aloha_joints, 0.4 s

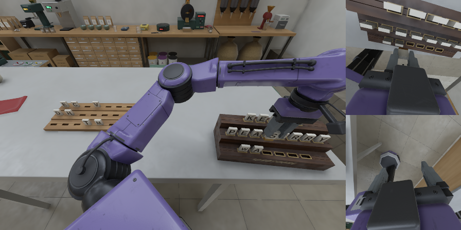R joints 167 51 29 62 8 -156 71, 431 -520 1386, 0 0 -100, -17 -99 0, 94. L joints 110 12 90 72 -27 -126 147, 519 1 1215, -1 1 -100, 65 -76 -1, 29. Torso joints 839. Base. Head 45 46. Camera 107 56 1556, 49 49 -72, 71 -71 0
[1.926, 0.203, 1.577, 1.251, -0.478, -2.197, 2.560, 0.31, 2.906, 0.894, 0.514, 1.081, 0.131, -2.721, 1.231, 1.00, 0.839, 0.000, 0.000, 0.000, 0.788, 0.803]

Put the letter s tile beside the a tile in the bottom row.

[1.798, 0.127, 1.580, 1.205, -0.665, -2.081, 2.487, 0.15, 2.908, 0.896, 0.512, 1.085, 0.131, -2.721, 1.232, 1.00, 0.839, 0.000, 0.000, 0.000, 0.785, 0.801]
